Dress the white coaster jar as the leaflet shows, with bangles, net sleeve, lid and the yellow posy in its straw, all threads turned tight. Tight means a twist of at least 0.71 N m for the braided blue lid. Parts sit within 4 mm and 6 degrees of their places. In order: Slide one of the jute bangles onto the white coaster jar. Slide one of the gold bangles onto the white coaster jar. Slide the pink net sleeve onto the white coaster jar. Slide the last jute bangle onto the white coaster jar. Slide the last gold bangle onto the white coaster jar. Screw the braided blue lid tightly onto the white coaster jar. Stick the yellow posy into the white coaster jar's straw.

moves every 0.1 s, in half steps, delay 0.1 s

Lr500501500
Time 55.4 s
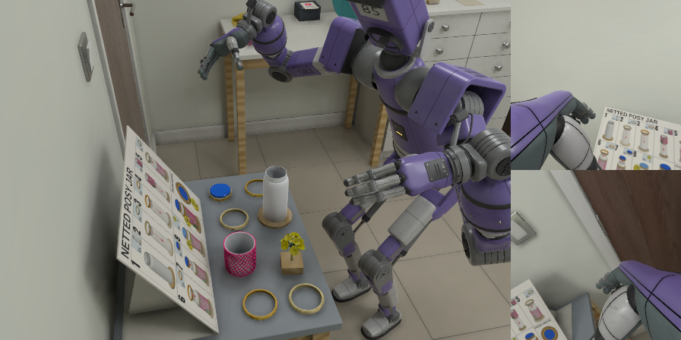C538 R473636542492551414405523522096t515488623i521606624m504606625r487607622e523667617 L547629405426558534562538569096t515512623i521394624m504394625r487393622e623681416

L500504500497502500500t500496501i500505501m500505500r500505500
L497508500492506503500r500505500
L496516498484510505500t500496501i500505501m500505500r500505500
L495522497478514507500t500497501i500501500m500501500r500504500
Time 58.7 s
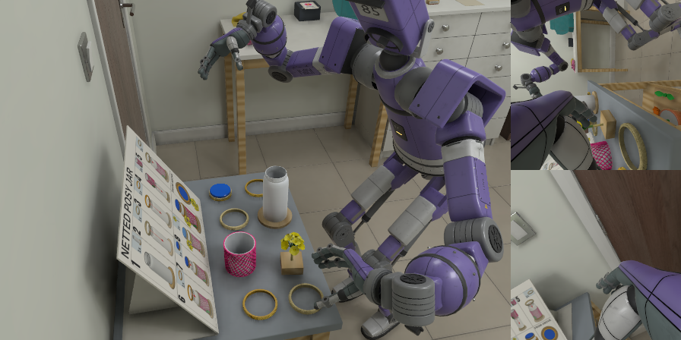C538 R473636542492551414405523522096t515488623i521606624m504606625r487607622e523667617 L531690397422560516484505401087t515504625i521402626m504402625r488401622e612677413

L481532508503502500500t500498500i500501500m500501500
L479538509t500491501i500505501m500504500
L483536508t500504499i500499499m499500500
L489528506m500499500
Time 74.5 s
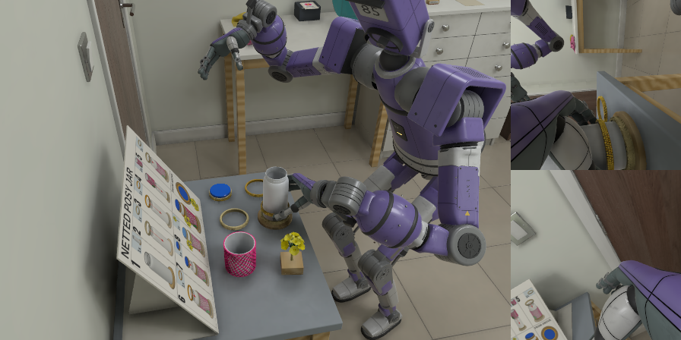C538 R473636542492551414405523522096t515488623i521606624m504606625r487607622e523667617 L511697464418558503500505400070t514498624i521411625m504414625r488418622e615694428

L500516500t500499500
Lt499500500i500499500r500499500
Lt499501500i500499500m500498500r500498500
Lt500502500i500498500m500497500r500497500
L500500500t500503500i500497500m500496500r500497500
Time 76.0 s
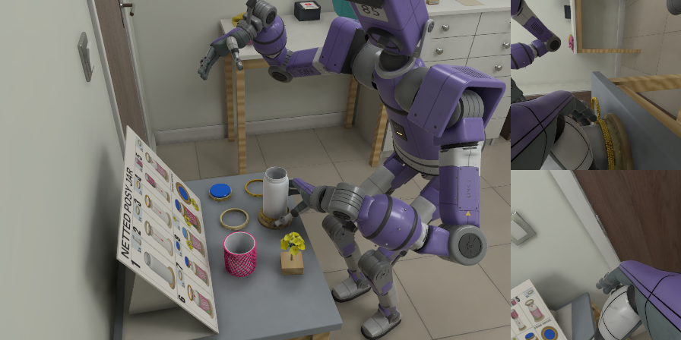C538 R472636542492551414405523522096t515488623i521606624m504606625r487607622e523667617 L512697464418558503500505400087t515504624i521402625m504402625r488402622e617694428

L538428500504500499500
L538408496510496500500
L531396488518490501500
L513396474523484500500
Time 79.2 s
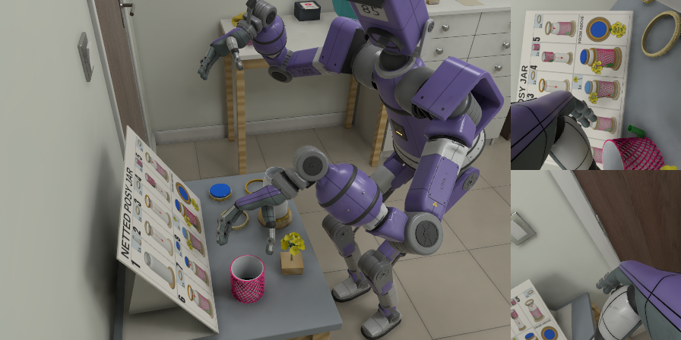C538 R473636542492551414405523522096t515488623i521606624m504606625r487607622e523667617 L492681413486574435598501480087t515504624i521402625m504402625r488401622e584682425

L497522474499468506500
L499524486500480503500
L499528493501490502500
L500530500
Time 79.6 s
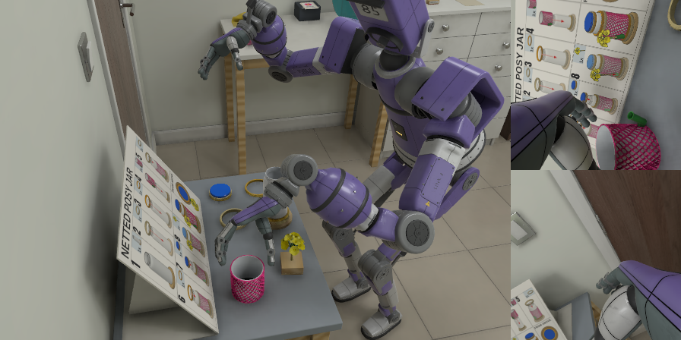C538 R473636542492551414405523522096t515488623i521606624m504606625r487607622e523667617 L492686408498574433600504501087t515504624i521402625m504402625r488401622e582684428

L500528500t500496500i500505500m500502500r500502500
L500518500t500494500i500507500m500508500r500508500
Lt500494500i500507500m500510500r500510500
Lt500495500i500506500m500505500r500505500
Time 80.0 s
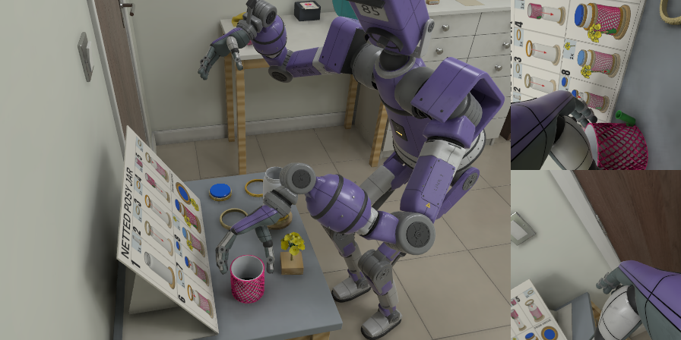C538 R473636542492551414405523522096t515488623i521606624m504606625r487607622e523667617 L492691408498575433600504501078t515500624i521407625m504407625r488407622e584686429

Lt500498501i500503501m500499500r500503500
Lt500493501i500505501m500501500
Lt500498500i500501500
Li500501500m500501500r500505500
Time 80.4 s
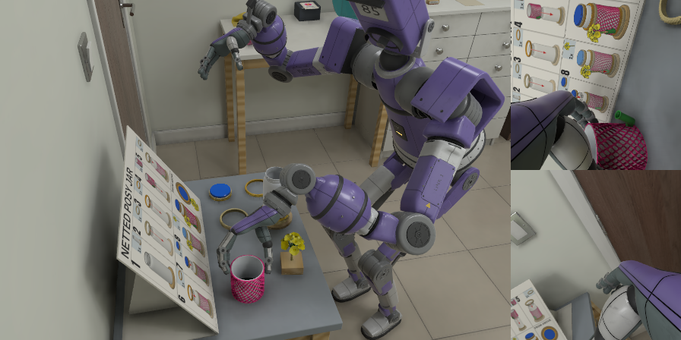C538 R473636542492551414405523522096t515488623i521606624m504606625r487607622e523667617 L492691408497575433600504501069t515495625i521412626m504410625r488411622e584686429

Lt500497500i500502500m500501500
Lt500496500
Lt500495500i500503500m500502500r500502500
hold
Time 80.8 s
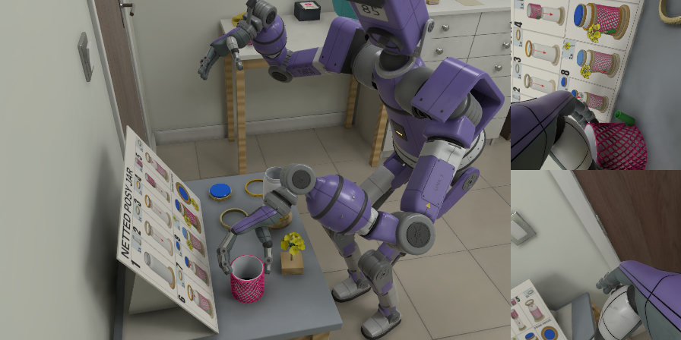C538 R473636542492551414405523522096t515488623i521606624m504606625r487607622e523667617 L492691408497575433600504501069t515495625i521412626m504410626r488416622e584686429

L500490503500506500500t500495500i500504500m500503500r500502500
L499480506500514500500
L500464510502524499500
L501452517503534498500
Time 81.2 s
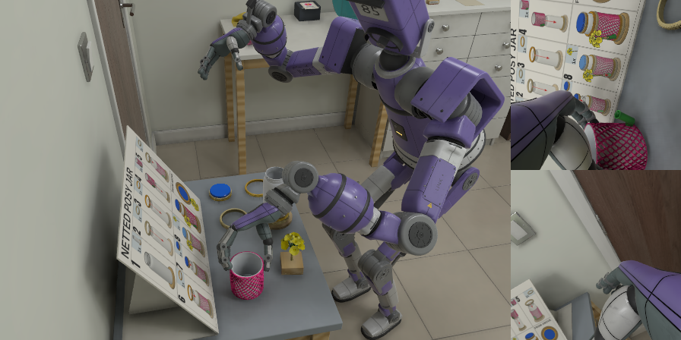C538 R473636542492551414405523522096t515488623i521606624m504606625r487607622e523667617 L492687409491575434600504491068t515495624i521413626m504411626r488418622e585684426

L504436530505544496500
L506426543505554496500
L514416553506562498500
L520410561507568499500
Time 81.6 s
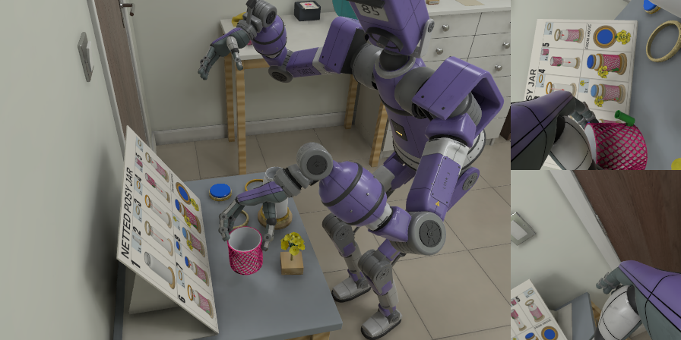C538 R473636542492551414405523522096t515488623i521606624m504606625r487607622e523667617 L493672418470577444589503455068t515495624i521413626m504411626r488418622e586677420

L526414566506570501500
L530422568506568501500
L534432572504568502500
L535444574502568503500e482482499
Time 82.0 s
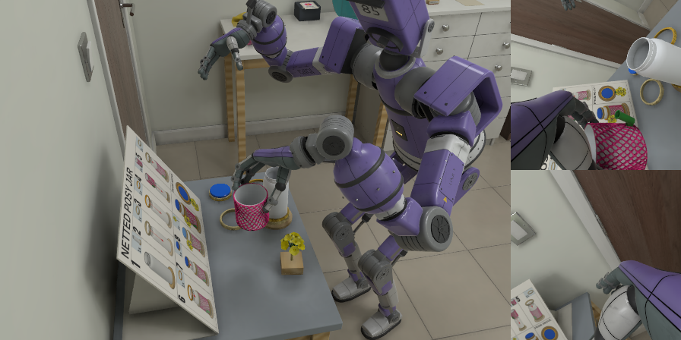C538 R473636542492551414405523522096t515488623i521606624m504606625r487607622e523667617 L498655434446578468556505417068t515495624i521413626m504411626r488418622e585669416

L538458577501568504500e479492506
L539472582501568504500
L537488580501566504500
L533498574500560503500
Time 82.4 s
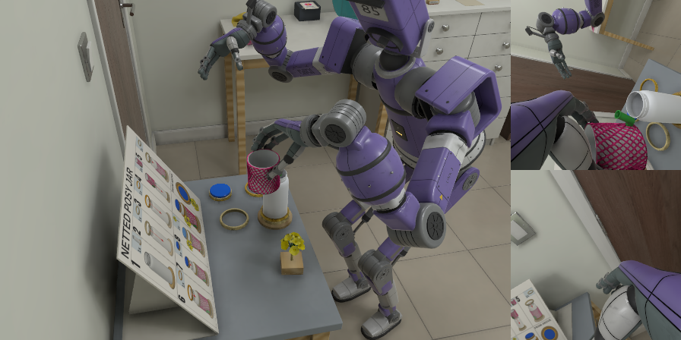C538 R473636542492551414405523522096t515488623i521606624m504606625r487607622e523667617 L506648452434575498510506401068t515495624i521413626m504411626r488418622e580668417

L525506561500550503500
L520508548498542501500
L512506531498530501500
L506502518498520501500
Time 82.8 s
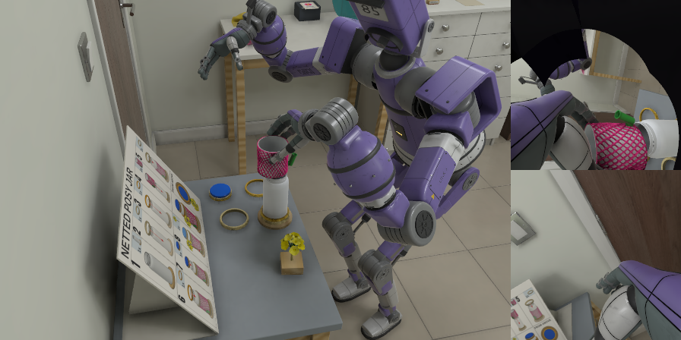C538 R473636542492551414405523522096t515488623i521606624m504606625r487607622e523667617 L510649463435574518479505402068t515495624i521413626m504411626r488418622e577669420

hold
hold
hold
L505512496500502500500
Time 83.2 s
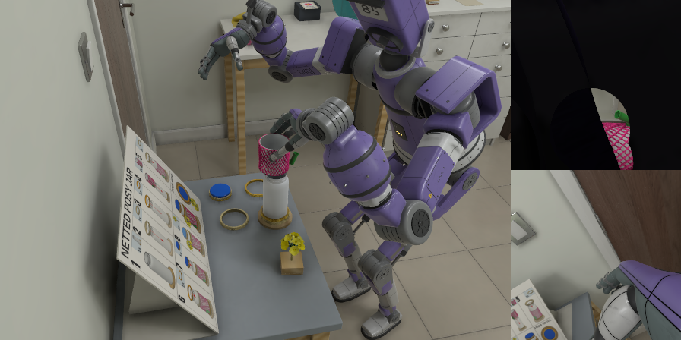C538 R473636542492551414405523522096t515488623i521606624m504606625r487607622e523667617 L510649464436574520475505403068t515495624i521413626m504411626r488418622e576669421

L509526495500504500500
L509536495
L503538498
L500536500
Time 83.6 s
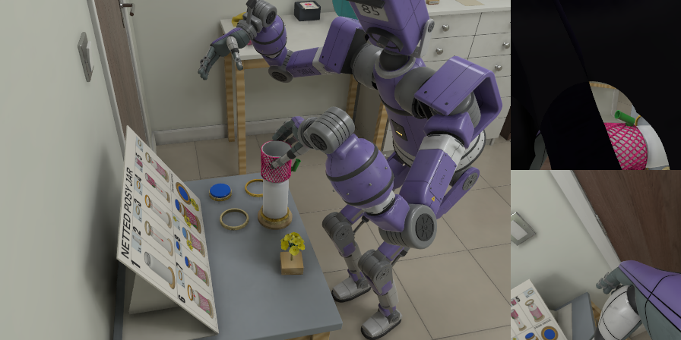C538 R473636542492551414405523522096t515488623i521606624m504606625r487607622e523667617 L512656463436574521473505404068t515495624i521413626m504411626r488418622e580673421

L500534500
L502538499
L500548500
L500564500
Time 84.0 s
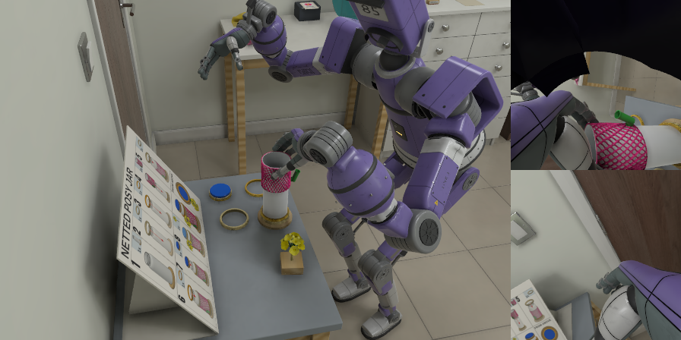C538 R473636542492551414405523522096t515488623i521606624m504606625r487607622e523667617 L512665463436574521473505404068t515495624i521413626m504411626r488418622e584678422

L500580500
L500578500
L500564500
L500546500
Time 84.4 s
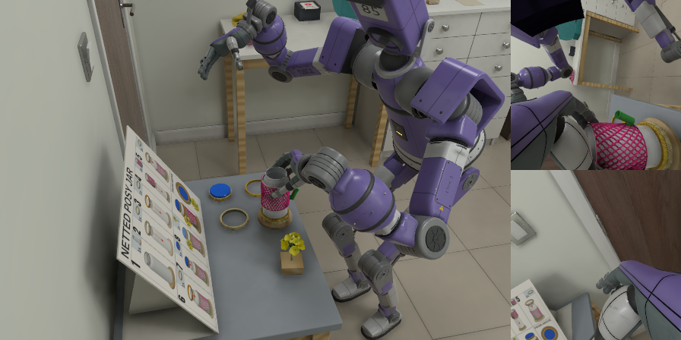C538 R473636542492551414405523522096t515488623i521606624m504606625r487607622e523667617 L512680463436574521473505404068t515495624i521413626m504411626r488418622e591686425

L500532500t500496500i500503500
L500516500t500499500i500501500m500501500
Lt500501500i500499500m500499500
Lt500501500i500498500m500498500r500498500
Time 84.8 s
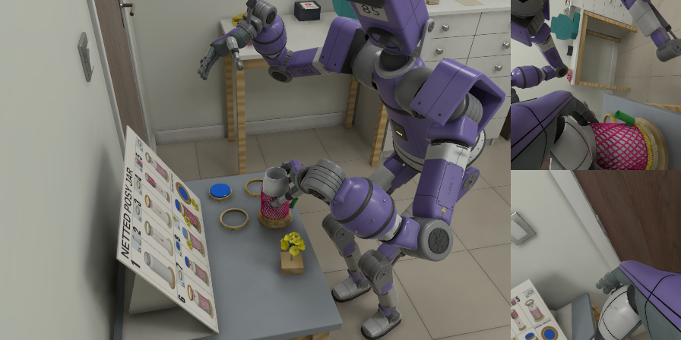C538 R473636542492551414405523522096t515488623i521606624m504606625r487607622e523667617 L512684463436574521473505404069t515496624i521413625m504411626r488418622e593687426

Lt500502500i500498500m500497500r500497500
Lt500502500i500497500m500497500r500496500
Lt500506500i500493500m500494500r500493500
Lt500507500i500491500m500494500r500487500
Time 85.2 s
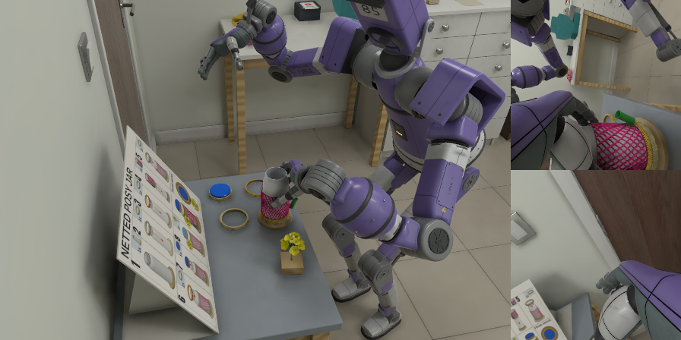C538 R473636542492551414405523522096t515488623i521606624m504606625r487607622e523667617 L512684463436574521473505404076t515499624i521409626m504407626r488413622e593687426

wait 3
Lr500499500
hold
hold
L502488499498498497500
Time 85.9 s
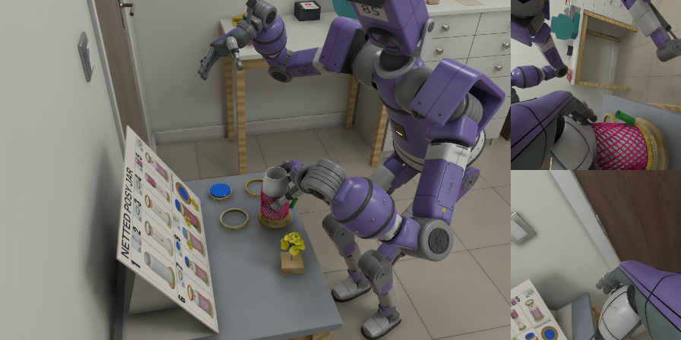C538 R473636542492551414405523522096t515488623i521606624m504606625r487607622e523667617 L512684463436574521473505404088t515505624i522402625m504402626r488402622e593687426

L500474500494494492500
L490460503493490488500
L478448507491488482500
L463438511487484474500
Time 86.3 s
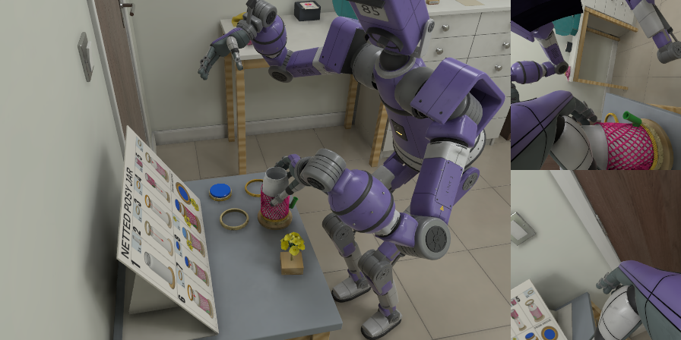C538 R473636542492551414405523522096t515488623i521606624m504606625r487607622e523667617 L511678463441579515478502402088t515505624i521402625m504402626r488402622e585681424

L448438515485480468500
L437462514486478463500e407416512
L428492509489480457500e415420521
L425534495496484452500
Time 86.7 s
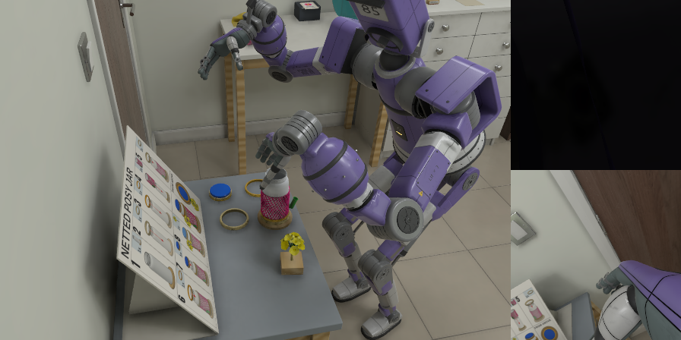C538 R473636542492551414405523522096t515488623i521606624m504606625r487607622e523667617 L500669465462592499492496400088t515505624i521402625m504402626r488402622e566664426

L429566487501490453500
L441578483503496462500e449462542
L452574482503500472500e459456535
L466558483504502482500e469464529
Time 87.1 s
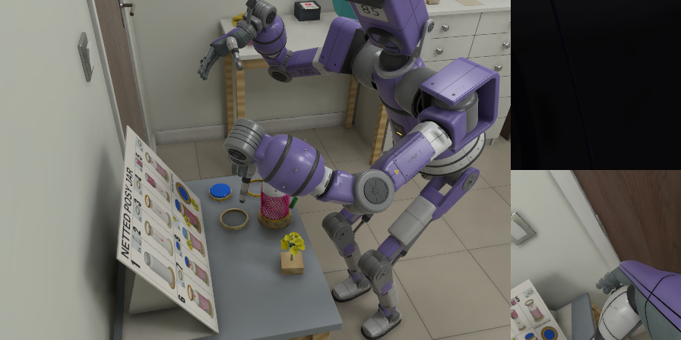C538 R472636542492551414405523522096t515488623i521606624m504606625r487607622e523667617 L487682462493600498497498400088t515505624i521402625m504402626r488402622e554655435

L481542489503502490500e479480522
L491524495502500496500
hold
hold
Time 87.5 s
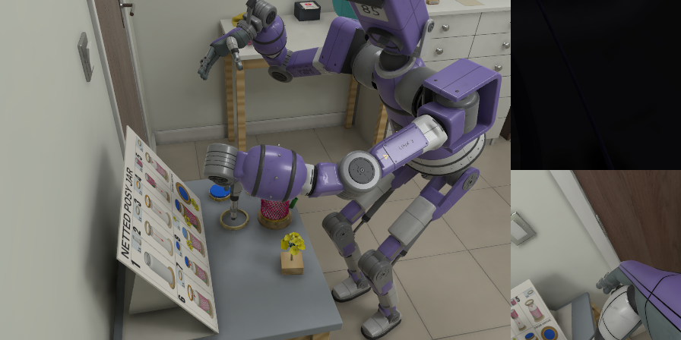C538 R473636542492551414405523522096t515488623i521606624m504606625r487607622e523667617 L484689461501600500497500400088t515505624i521402625m504402626r488402622e550652438

hold
L500512500t500498500i500502500m500502500r500502500
L500526500t500497501m500501500
L500538500t500498500m500501500
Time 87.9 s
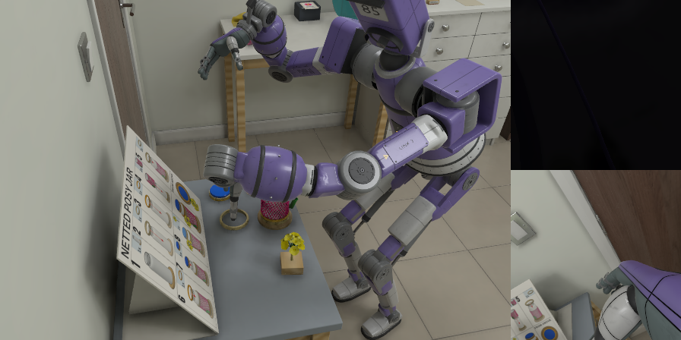C538 R473636542492551414405523522096t515488623i521606624m504606625r487607622e523667617 L484691461500600500497500400085t515504624i521403626m504403626r488402622e551653439

L498544501t500497500
L498540501t500498500
L500532500t499500500i500501500
L500528500t500502500
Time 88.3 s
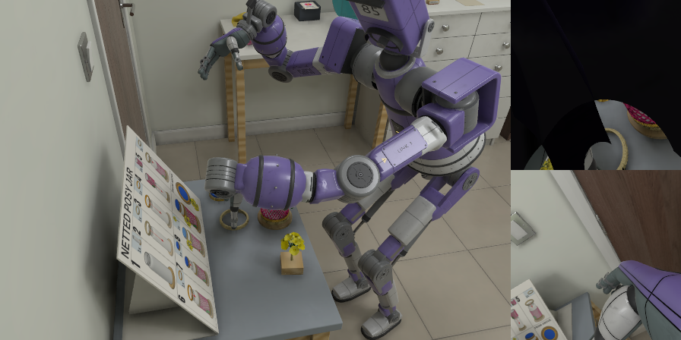C538 R473636542492551414405523522096t515488623i521606624m504606625r487607622e523667617 L484699461500600500497500400082t515501625i521404626m504403626r488403622e551657440

L500524500498500501500
L500514500
Li500499500
hold
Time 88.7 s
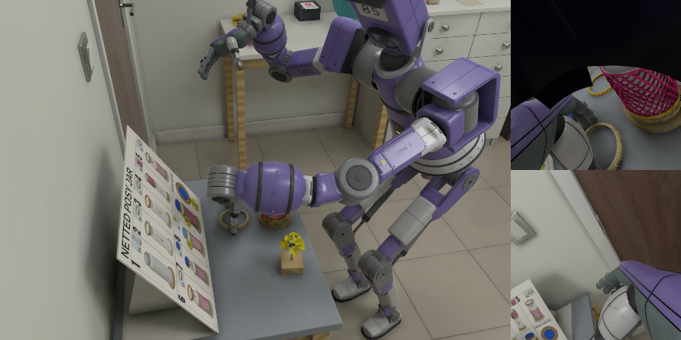C538 R473636542492551414405523522096t515488623i521606624m504606625r487607622e523667617 L484703461499600500496500400084t515503625i521405626m504404625r488403622e551658440

Lt500498500i500502500m500503500r500502500
Lt500496500i500504500m500505500r500504500
Li500504500r500504500
Lt500497500i500504500m500505500r500504500
Lt500497500i500504500m500505500r500504500
Lt500497500m500505500
Lt500498500i500501500m500501500
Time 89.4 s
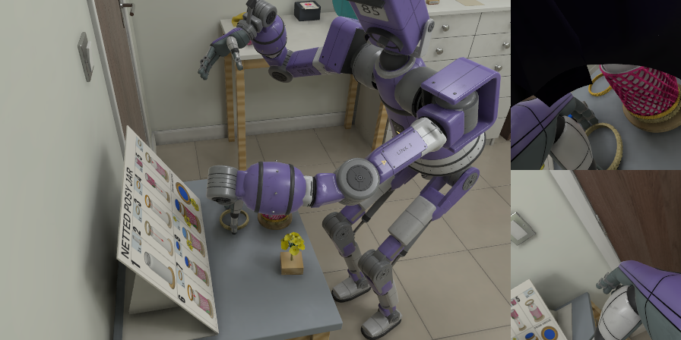C538 R473636542492551414405523522096t515488623i521606624m504606625r487607622e523667617 L484703461500600500496500400073t515497625i521410625m504408625r488410622e551658440

Lr500504500
Lt500498500i500502500m500501500r500504500
hold
hold
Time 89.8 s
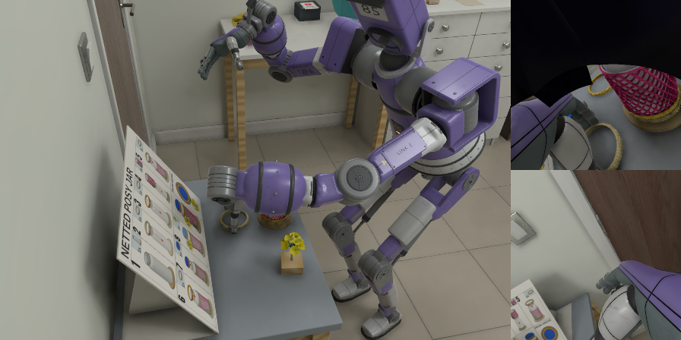C538 R473636542492551414405523522096t515488623i521606624m504606625r487607622e523667617 L484703461500600500497500400072t515496625i521410625m504408625r488414622e551658440

L500486500500494500500r500501500
L500466500500488500500
L501438502500480500500t500498500
L503414500500474500500m500501500r500501500
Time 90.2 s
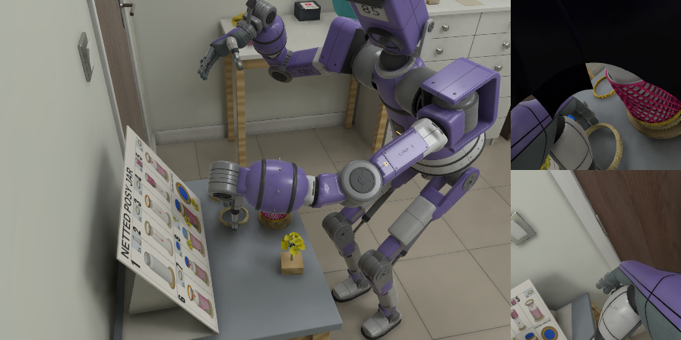C538 R473636542492551414405523522096t515488623i521606624m504606625r487607622e523667617 L484696461500600500505500400071t515496625i521411625m504409625r488415622e553658437

L508396501502470499500i500502500
L514386502502466499500e519468460
L528386503502464499500t500498500i500503500
L544396504502462499500m500501500
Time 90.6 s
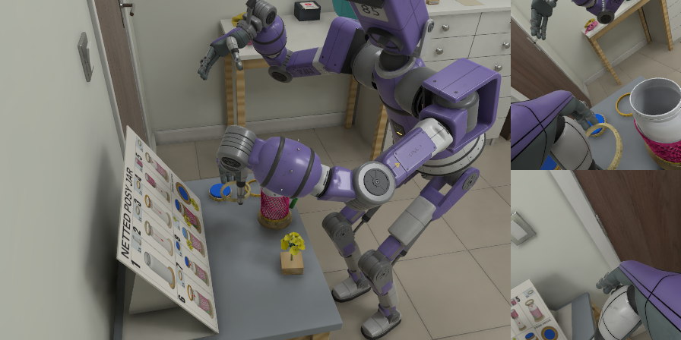C538 R473636542492551414405523522096t515488623i521606624m504606625r487607622e523667617 L487673461500600500529500404071t515496625i521411625m504410625r488415622e558652429

L561418506500462500500t500497500
L573446506500464500500m500501500r500501500
L579480507502468499500
L576500509502474499500
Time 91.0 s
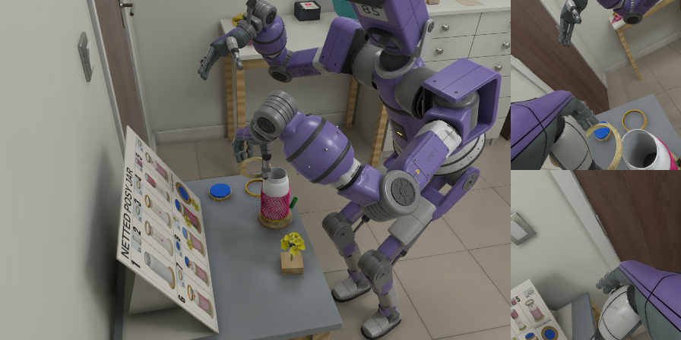C538 R473636542492551414405523522096t515488623i521606624m504606625r487607622e523667617 L502661462499600500553500415070t515496624i521412625m504410625r488416622e569653419

L556508507502482499500
L534506504500488497500
L515502503
Lm500501500
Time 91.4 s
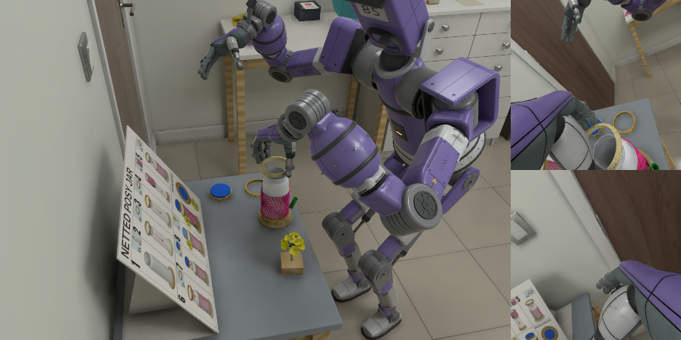C538 R473636542492551414405523522096t515488623i521606624m504606625r487607622e523667617 L510662464500600500561500421069t515495624i521412625m504410625r488416622e575656415

hold
hold
L500514500t500499500
L498528501
L498536501i499501500
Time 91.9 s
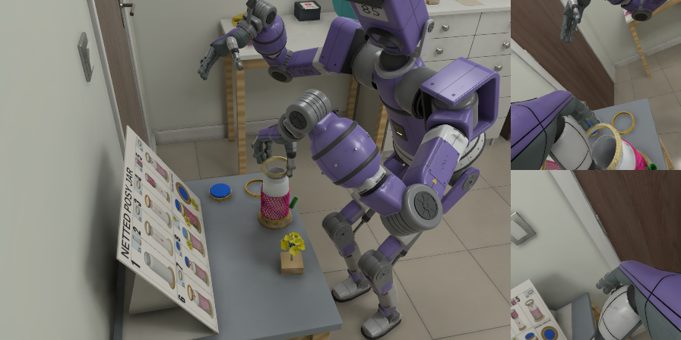C538 R473636542492551414405523522096t515488623i521606624m504606625r487607622e523667617 L510664464500600500561500421069t515495624i521412625m504411625r488416622e576658415

L500536500501500502500
L502534499
L500532500i500501500
L500530500
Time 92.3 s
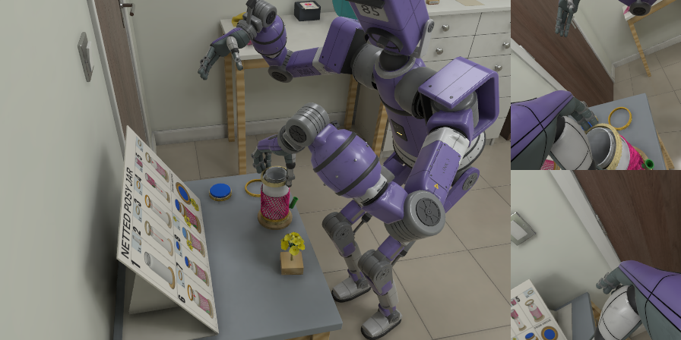C538 R473636542492551414405523522096t515488623i521606624m504606625r487607622e523667617 L510671464500600500561501421069t515496624i521412625m504411625r488416622e579662415

L500532500
L500530500
L500526500t500499500
L500514500t500499500i500501500
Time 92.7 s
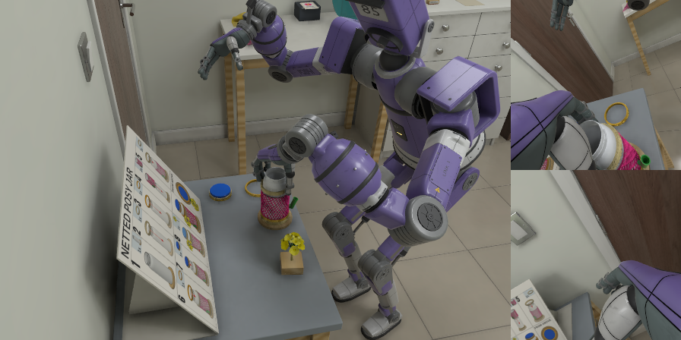C538 R473636542492551414405523522096t515488623i521606624m504606625r487607622e523667617 L510677464500600500561500421069t515496624i521412625m504411625r488416622e581665415

Lt500501500i500499500m500499500r500499500
Lt500502500i500498500m500498500r500498500
Lt500503500i500497500m500497500r500497500
Lt500503500i500497500m500497500r500497500
Lt500506500i500493500m500494500r500489500
Lt500506500i500493500m500494500r500488500
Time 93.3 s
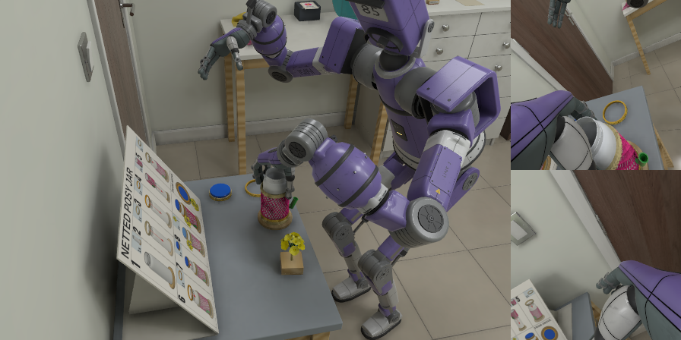C538 R473636542492551414405523522096t515488623i521606624m504606625r487607622e523667617 L510679464500600500561500421076t515499624i521408625m504408625r488413622e581665415

hold
hold
hold
hold
L505494503498500501500
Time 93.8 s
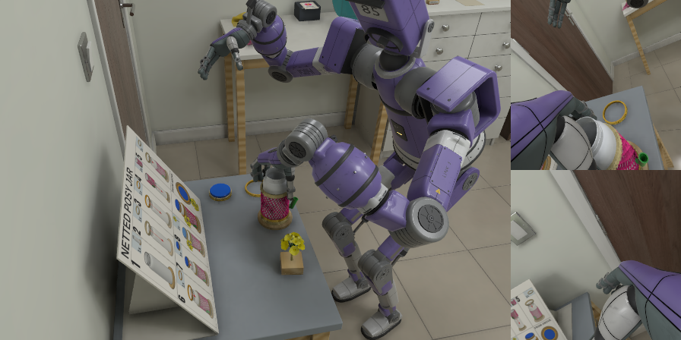C538 R473636542492551414405523522096t515488623i521606624m504606625r487607622e523667617 L510679464500600500561500421087t515504624i521402625m504402625r488402622e581665415

L512490509497500502500
L523486520493504508500e508490491
L534488534487508513500
L535490551482512519500
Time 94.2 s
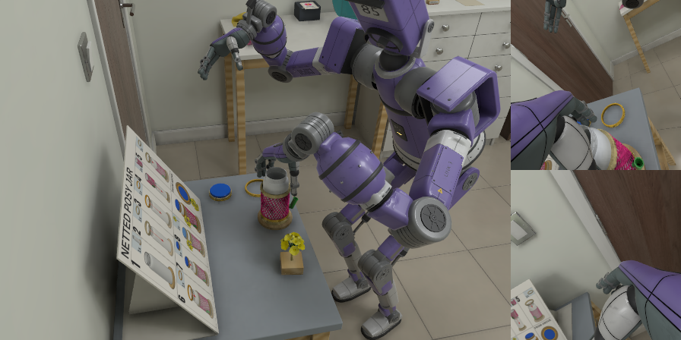C538 R473636542492551414405523522096t515488623i521606624m504606625r487607622e523667617 L515676468494600495559499419087t515504624i521402625m504402625r488402622e583664414

L531496565479516525500
L514502576478520533500
L496512579478524540500
L481522573480528546500
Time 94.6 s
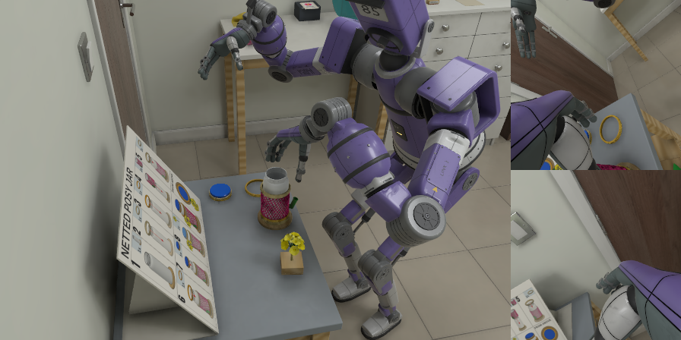C538 R473636542492551414405523522096t515488623i521606624m504606625r487607622e523667617 L517676482469593481548498412087t515504624i521402625m504402625r488402622e578666417

L471532563484530551500
L467538546490530549500
L471540531495526545500
L477540516495520539500
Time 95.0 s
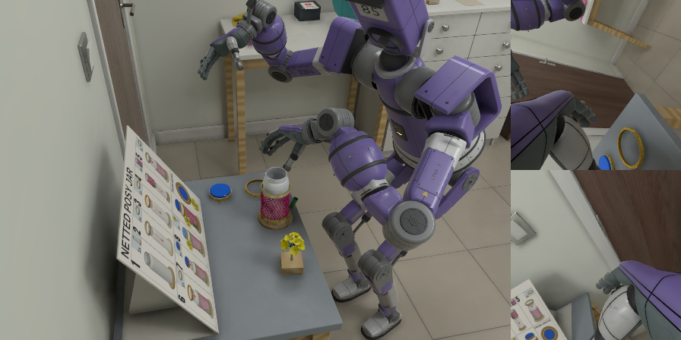C538 R473636542492551414405523522096t515488623i521606624m504606625r487607622e523667617 L509683493436575483528503404087t515504624i521402625m504402625r488402622e582675421

L483540508496516534500
L488530501497512522500
L492522499498508514500
L496512498
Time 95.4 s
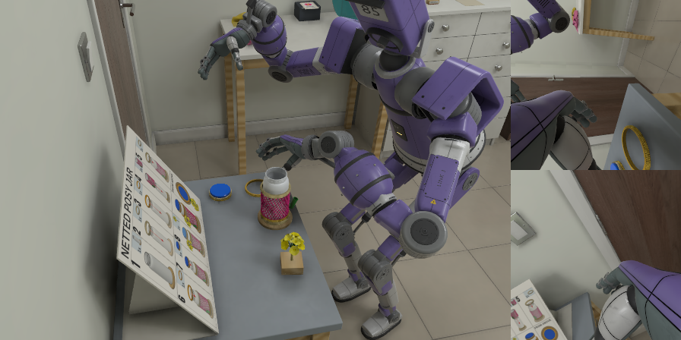C538 R473636542492551414405523522096t515488623i521606624m504606625r487607622e523667617 L506689494422561488519505402087t515504624i521402625m504402625r488402622e590681421

hold
L500502500501500502500
hold
hold
